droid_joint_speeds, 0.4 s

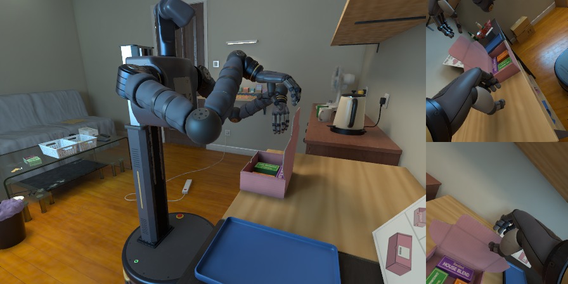R joints 70 18 -56 120 20 -107 62, 541 -23 1047, 40 2 -92, 92 4 40, 31, tips 15 24 124, 21 70 126, 4 69 125, -13 70 121, -28 73 109. L joints 25 41 -6 106 89 -93 -55, 474 240 882, 11 -16 -98, -11 98 -17, 28, tips 15 -25 124, 21 -69 125, 4 -68 125, -12 -69 121, -27 -71 109. Torso joints 619. Base. Camera 631 -800 1154, -41 86 -31, 91 43 -1

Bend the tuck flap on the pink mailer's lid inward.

[0.01, -0.04, -0.01, -0.06, -0.03, -0.01, 0.02, 0.68, 0.000, 0.000, 0.000, 0.000, 0.000, 0.000, 0.000, 0.000, 0.000, 0.000, 0.000, 0.000, 0.000, 0.000, 0.000, 0.00, 0.00, 0.00, -0.01, 0.00, 0.00, -0.01, 0.71, 0.000, 0.000, 0.000, 0.000, 0.000, 0.000, 0.000, 0.000, 0.000, 0.000, 0.000, 0.000, 0.000, 0.000, 0.000, 0.000, 0.000, 0.000, 0.000]
